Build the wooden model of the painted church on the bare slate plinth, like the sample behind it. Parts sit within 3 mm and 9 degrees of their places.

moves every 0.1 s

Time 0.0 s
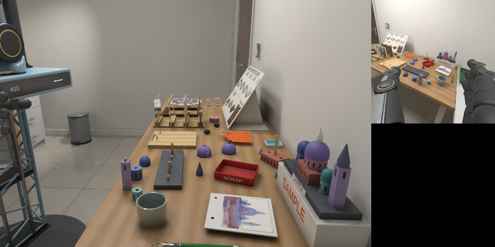C517 R405535391595507531532489406152t500408676i530590678m500590678r470590678e316421401

hold
Ri500503499r500503499
Ri500513494r500513494
Ri500520490r500520490
Ri500528482r500528482
Ri500522485r500522485
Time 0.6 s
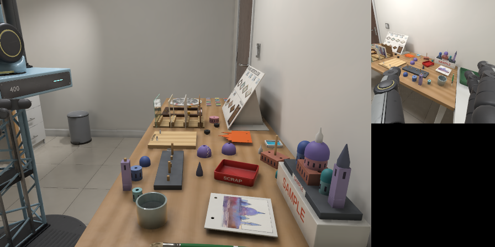C517 R405535391595507531532489406152t500407676i530614666m500590678r470614666e316421401

Ri500515489r500515489
Ri500507494r500507494
hold
hold
R504502500500501501500t500504500m500497500
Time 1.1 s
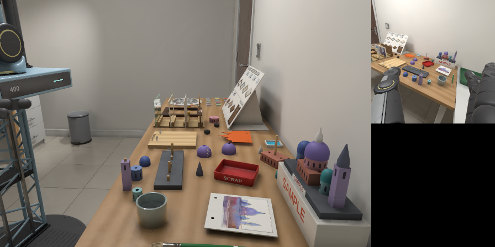C517 R405535391595507531532489406152t500407676i530621660m500590678r470621660e316421401

R511505499499502503500t500507500m500493500
R523509498499504507500t500510500m500490500
R535513497498506511500t500511500m500490500
R541514497498507514500t500510499m500490499
R540512497498508515500t500508499m500490499
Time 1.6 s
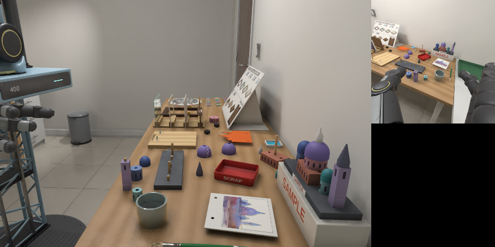C517 R420541389595523523526491404129t500422676i530621660m500575678r470621660e324417403

R535508498498509516500t500506499m500489499
R531506500498509516500t500506500m500489500
R526503501498509516500t500507500m500489500
R522500502498509516500t500508500m500489500
R516497504498509517500t500508500m500489500
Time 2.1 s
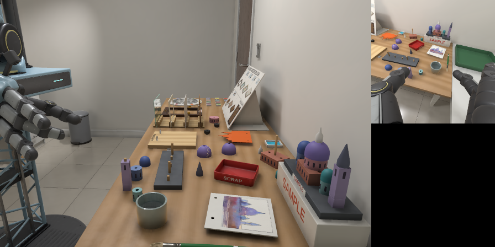C517 R433544389587548508513493401103t500431676i530621660m500558678r470621660e338406415

R511494506499509517500t500509500m500489500
R505492507499509517500t500509500m500488500
R500490508498509517500t500509500m500488500
R495487510497509517500t500509500m500488500
R490485512497508517500t500509500m500488500
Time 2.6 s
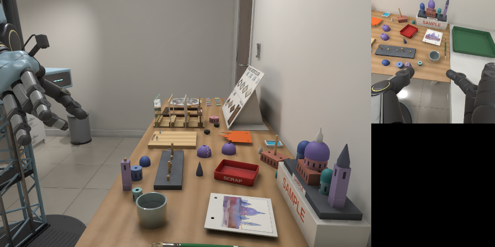C517 R433540393570571494499492400075t500443676i530621660m500541678r470621660e346391438

R489486511498507515500t500509500m500488500
R490490507498505511500t500509500m500488500
R494495503499503506500t500510500m500490500
R497498501t500512500m500496500
Rt500512500m500497500
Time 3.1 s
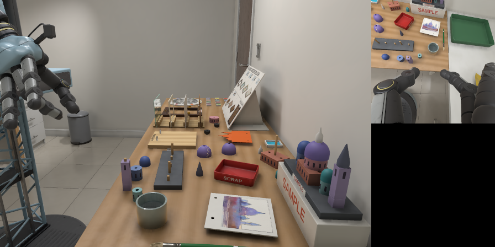C517 R429536395559579488494489401047t500457676i530621660m500527678r470621660e346385453

Rt500512500
Rt500512500
Rt500504499m500494499
Rm500501500
Rt500502500m500501501
Rt500503500m500498500
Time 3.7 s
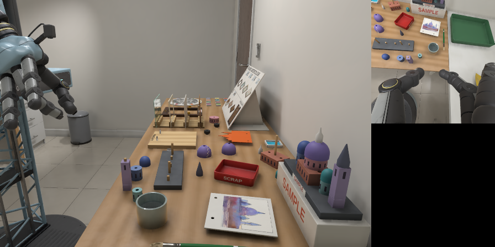C517 R429536395559580488494489401035t500467675i530621660m500525678r470621660e346385453

R500501500500500501500t500511498i500501499m500484495r500501499
R499501501t500501500i500504496m500501500r500504496
R498501501500500501500t500500501i500504496m500504501r500504496
R497502501501500501500t500499501m500509503
R496503501501500502500i500503497m500504501r500503497
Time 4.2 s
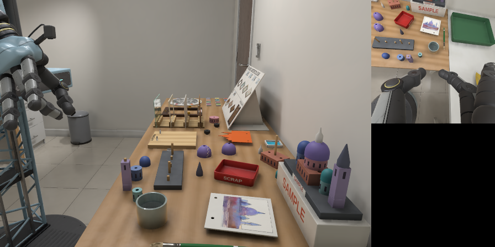C517 R429537395558580488495490401030t500471676i530620661m500524678r470620661e346385453

R496503501501500503500
R495503502501500503500i500503497r500503497
R495504502501500503500i500503497r500503497
R494505501501501503500i500506494r500503497e498500499
R493504501500501504500r500503497e497500499
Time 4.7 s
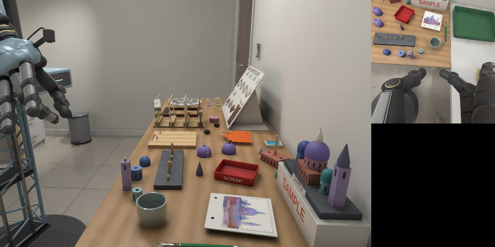C517 R426539396554583489494491401031t500471676i530618663m500526678r470617663e347385453

R492504501500501504500i500507494
R492504501500501504500
R492505500501501505500i500503497
R491505499500501505500i500503497e500500501
R491505499500501505500i500503497r500506495e498501499
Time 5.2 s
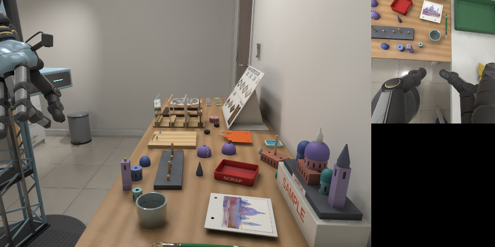C517 R422541396548587489494491401031t500471676i530621661m500526678r470616665e347385453

R490505498500501505500i500503497e499500500
R490504497499502505500i500505496e501500501
R490504496498502505500r500505496e501499502
R489503495498502505500r500505496e501500501
R490503495498502505500r500505496e502500502
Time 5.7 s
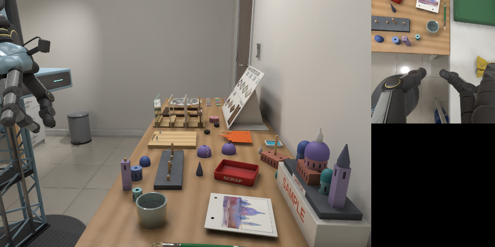C517 R417543394540590486491488401031t500471676i530623659m500526678r470621661e346385454

R491503494498502505500r500504496e502500502
R491502493497502504500e502500501
R492501492497502504500e501499501
R492500491496503503500e501499502
R493500491496503503500e502500502
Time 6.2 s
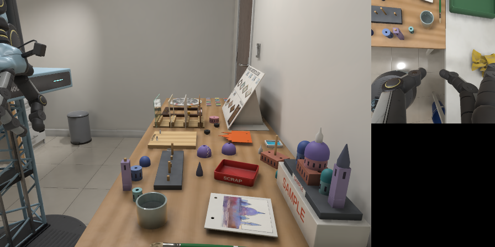C517 R412544390533592480489483402031t500471676i530624658m500526678r470624657e347385454

R494499490496502503500e502499502
R496498490496502502500e502500502
R497497490495502501500e502500502
R498496490495502501500e501499502
R500496490495501500500e501499502
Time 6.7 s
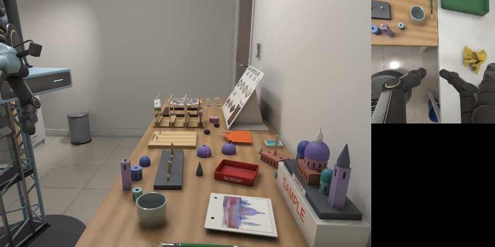C517 R410543385530591472486475404031t500471676i530624658m500526678r470624657e347384455

R501496490495501499500e502500502
R502495491495501499500e501500502
R503494492495501498500
R505494492495501498500
R507494493496500497500
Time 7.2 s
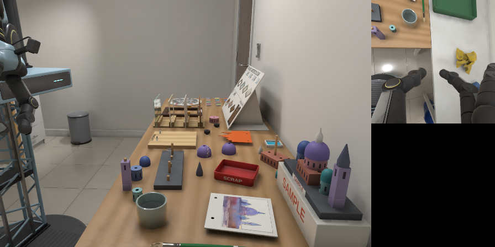C517 R412541380532588464483468407031t500471676i530624658m500526678r470624657e347384456

R508494495497500497500
R507494495497500496500e501500501
R509494496497499496500e503499503
R512493499498498495500e502499503
R512493500499498495500
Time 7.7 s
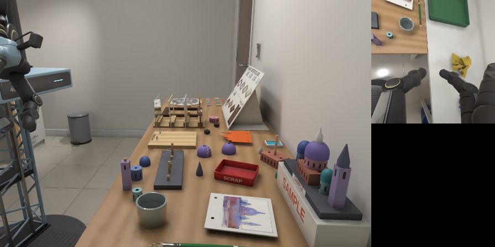C517 R416538378538584460483464408031t500471676i530624658m500526678r470624657e348384456

R511494501499498495500
R511495502500498495500e502500502
R511496504500498495500
R511496505501498496500e502499502
R510496506501498496500e500499501
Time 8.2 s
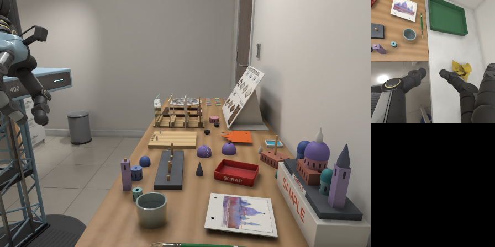C517 R422535380545581462483466407031t500471676i530624658m500526678r470624657e348384457

R509496506502497496500e499500501
R508498508502497496500e500500501
R508498509503497497500e500500501
R507499509503498497500
R506499509503497498500e500500500
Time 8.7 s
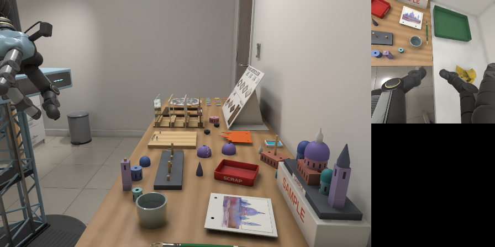C517 R426534384552579468485471405031t500471676i530624658m500526678r470624657e348384458

R505500510503497498500
R505500510504497498500
R504501510504498498500e501500501
R504500509504498499500
R504501510503498500500
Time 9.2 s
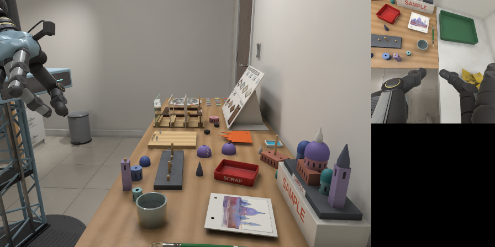C517 R429534389555580475489477403031t500471676i530624658m500526678r470624657e348383458

R502501509503498500500
R501501508503498499500
R501501507503498499500
R501501507503499500500
R501501507503499500500
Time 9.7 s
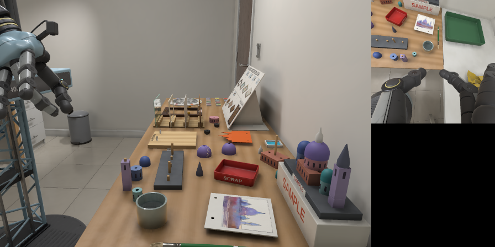C517 R429534393556580481491482402031t500471676i530624658m500526678r470624657e348383458

R501501506502499500500
R500501505502499500500
R500501504502499501500
R500501504
R500501503501499500500
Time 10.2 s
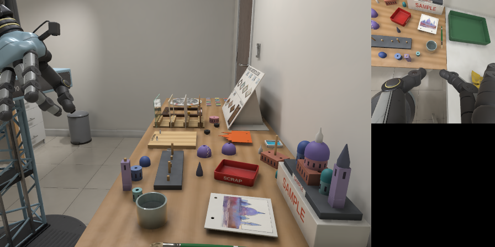C517 R430535396556582484493485401031t500471676i530624658m500526678r470624657e348383458

hold
hold
hold
R500500501
hold
hold
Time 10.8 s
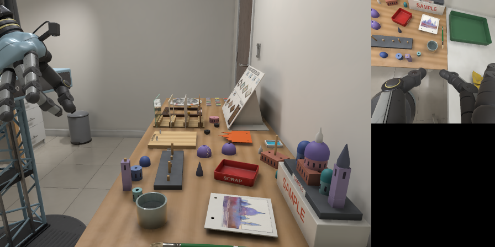C517 R429535396556581485494486401031t500471676i530624658m500526678r470624657e348383458

R493499505502498498500
R485499510504496496500
R475498516507495493500
R470498518509494492500
R473499517508494493500
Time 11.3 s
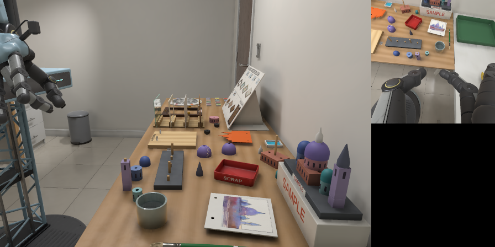C517 R419534403564577497500496400031t500471676i530624658m500526678r470624657e344383459

R481499512506495495500
R491500507
hold
hold
R500500500
hold
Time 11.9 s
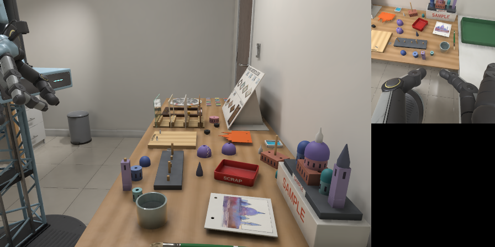C517 R416534406566575502503500400031t500471676i530624658m500526678r470624657e342383458

B504500500
B517500500
B531500500
B539500500
B534500500
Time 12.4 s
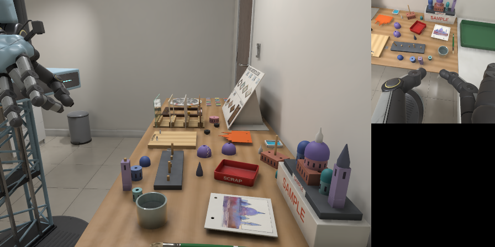C517 R428534402566575502503500400031t500471676i530624658m500526678r470624657e352383455

B520500500
hold
R498499501500500499500
hold
hold
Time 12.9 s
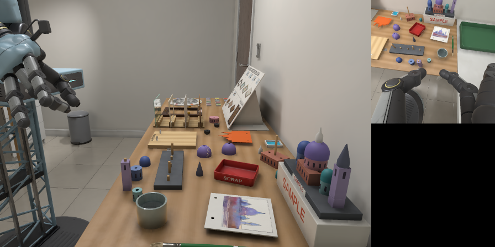C517 R431534401567574502503500400031t500471676i530624658m500526678r470624657e357383453

hold
hold
hold
hold
Re501498495
R500501500
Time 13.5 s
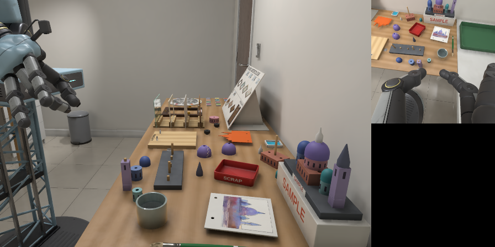C517 R431534401567574502503500400031t500471676i530624658m500526678r470624657e357383453

Re502495489
Re502494487
Re502491485
Re503492484
Re503492482
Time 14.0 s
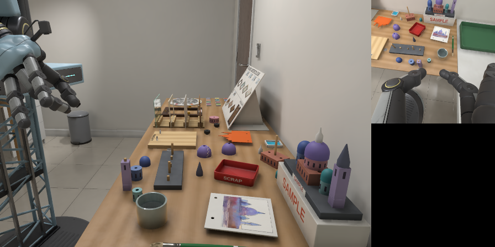C517 R431534401567574502503500400031t500471676i530624658m500526678r470624657e358379447

Re503491480
Re504491478
Re504490477
R500501500e505491475
R499501500e505491475
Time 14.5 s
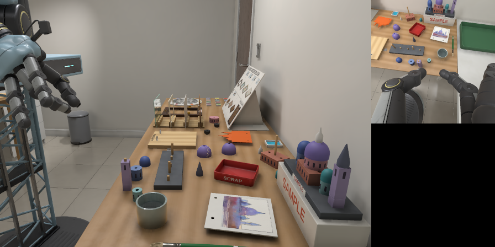C517 R431534401567574502503500400031t500471676i530624658m500526678r470624657e360375435

Re505492475
Re505492476
Re505493476
Re506493477
Re506494477
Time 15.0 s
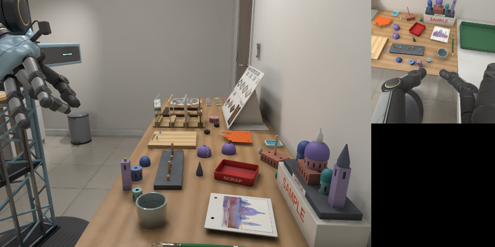C517 R431534401567574502503500400031t500471676i530624658m500526678r470624657e363371423

Re506494478
Re507495478
Re507495479
Re507496480
Re507496481
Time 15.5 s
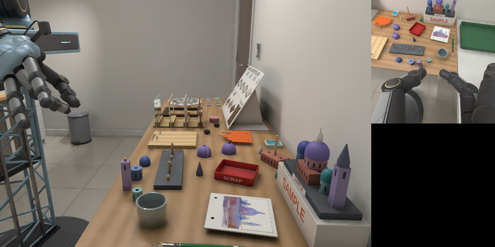C517 R431534401567574502503500400031t500471676i530624658m500526678r470624657e366369412

Re508496482
Re508497482
Re508497482
Re508497483
Re508497485
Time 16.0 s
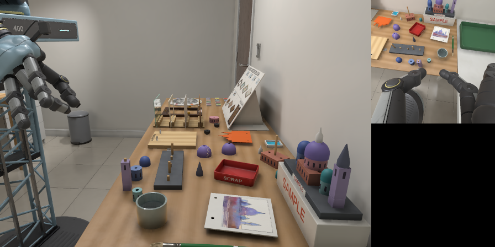C517 R431534401567574502503500400031t500471676i530624658m500526678r470624657e370367403

Re506498489
R500499500e504498492
Re503498495
Re503498496
hold
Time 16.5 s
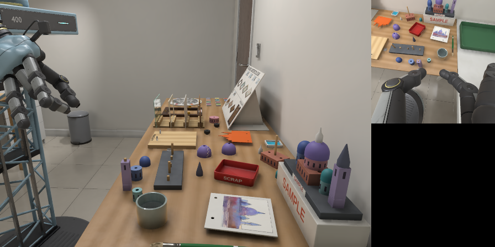C517 R430534401567574502503500400031t500471676i530624658m500526678r470624657e372367399

hold
hold
hold
R503507504500500501500
R506516508
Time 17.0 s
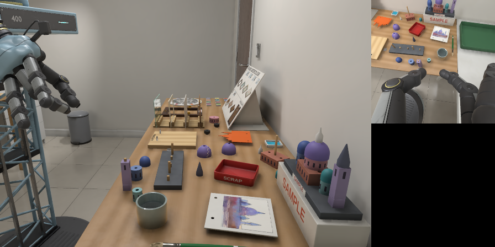C517 R431535402567574502503500400031t500471676i530624658m500526678r470624657e373368398

R511528514
R514536519
R515541522500500501500
R516542522
R516542522
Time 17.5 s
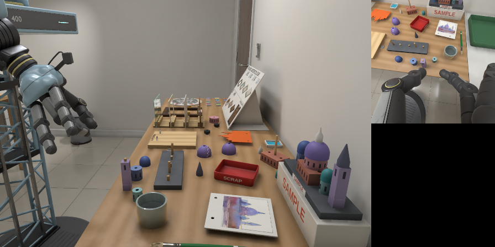C517 R437552411566575503504500400031t500471676i530624658m500526678r470624657e388386390

R516542522
R515541521500500501500
R515539520
R511530516500501501500
R508520511
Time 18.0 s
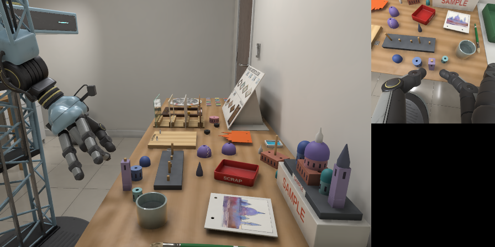C517 R445572421565576503503501400031t500471676i530624658m500526678r470624657e404409386

R503509505
hold
R500500500
hold
hold
R506503499
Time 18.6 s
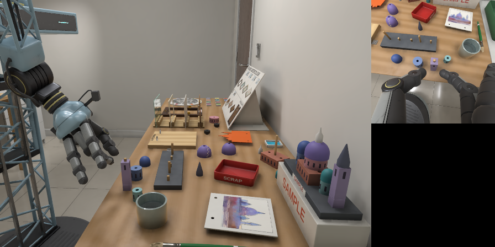C517 R446575423565576502503500400031t500471676i530624658m500526678r470624657e407412387

R512507499500501500500e513506505
R518512499500502500500e518509506
R520513500e517512506
R516512500e512511504
R512508499499501500500e509506503
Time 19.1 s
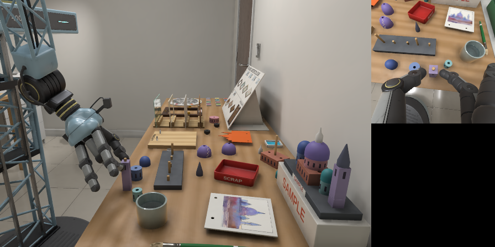C517 R453580422565576501501501400031t500471676i530624658m500526678r470624657e413416389

R506504500e504503501
hold
hold
R500500500
hold
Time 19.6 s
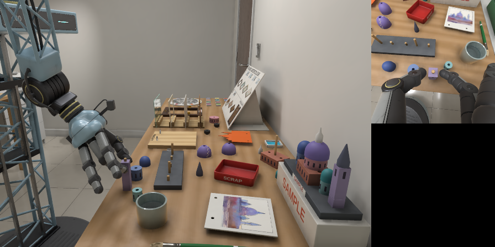C517 R455581422565576500500500400031t500471676i530624658m500526678r470624657e414417389

hold
R500500500
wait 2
Rt500503500i500501499m500496500
R499500499t500505500m500495500
Rm500495500
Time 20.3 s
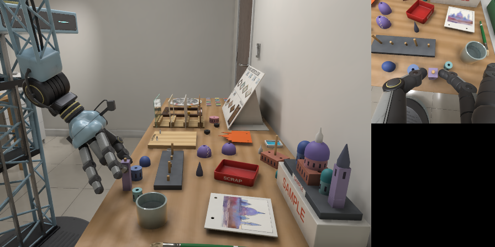C517 R455582422565576500500500400026t500473676i530623659m500523678r470624657e414417389

Rt500505500m500495500
Rt500505500m500495500
Rt500505500
Rt500501499m500497498
Rt500504498i500499501m500492496r500495504
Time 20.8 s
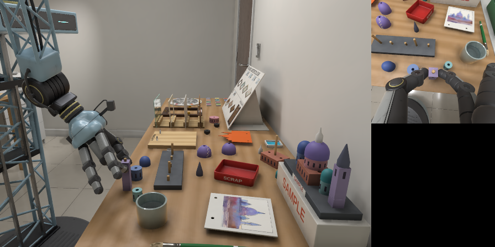C517 R455582422565576500500500400019t500477676i530623659m500520678r470624657e414417389

Rt500505498i500494505m500490496r500493506
R500498500i500491507r500492506
R501492501i500491507r500492506
R504485502i500492506r500492506
R515480505i500492505r500492505
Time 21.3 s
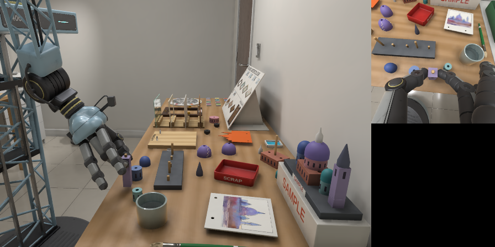C517 R456578422565576500500500400018t500478676i530612667m500518678r470613666e414414390

R527480508i500493505r500492505
R536485512500501500500i500494504r500492505
R538490513i500495503m500492498r500492505
R530495510i500499501r500492504
R521497506i500499500r500492504
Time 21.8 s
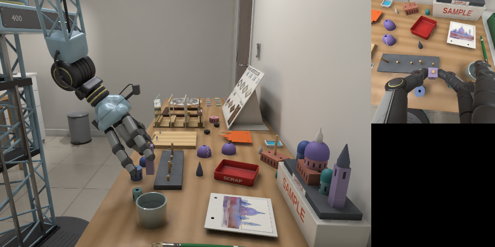C517 R472572427565576499499500400018t500478676i530605672m500519678r470600673e422407399

R509498503i500499500m500492497r500493504
R503499501i500499500
Ri500497501
Ri500495502
hold
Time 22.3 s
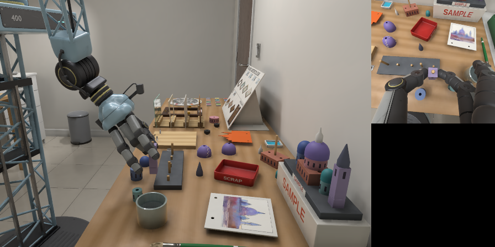C517 R473572428565576499499500400017t500478676i530600674m500518678r470595676e423407400

Ri500495502
Ri500495502
R499499500
hold
hold
hold
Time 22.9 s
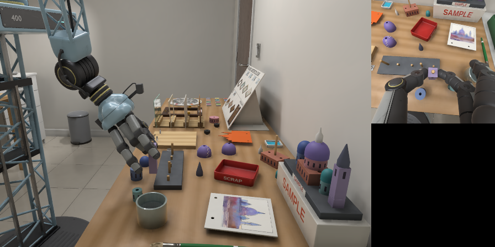C517 R473572428565576499499500400017t500478676i530594676m500518678r470595677e423406400

R506500499
R513500499
R518500499499501501500
R519500498e513497513
R517500499
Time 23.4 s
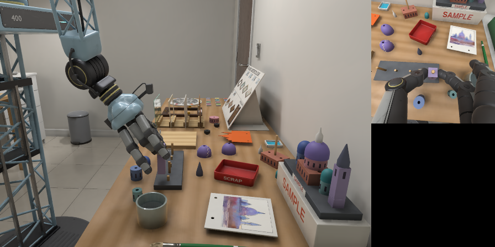C517 R480572427564577498499499400017t500478676i530594676m500518678r470595677e426406403

R514500498
R510500499
R506501500
R502502500
R500504500
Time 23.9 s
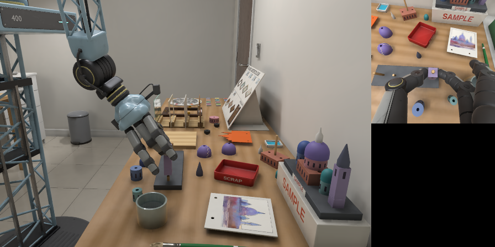C517 R484573427564577498498499400017t500478676i530594676m500518678r470595677e428406405

R500506499
R500506500
R500504500
hold
hold
hold
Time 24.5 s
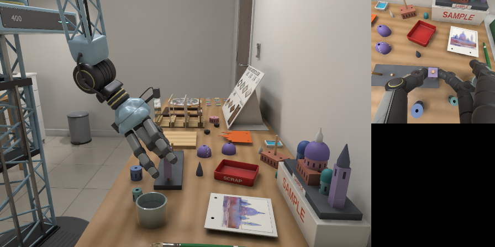C517 R484575427564577498498499400017t500478676i530594676m500518678r470595677e429408404

R500503500
R500507500
R500508500
R500507500
hold
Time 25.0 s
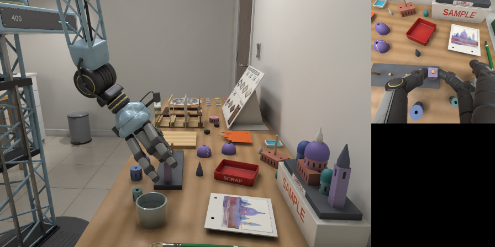C517 R484578427564577498498499400017t500477676i530594676m500518678r470595677e429411403

R500501500
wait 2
R500499500t500503499m500496499
Rt500501500m500499500
R500499500t500499500m500501500
hold
Rt500498500m500501500
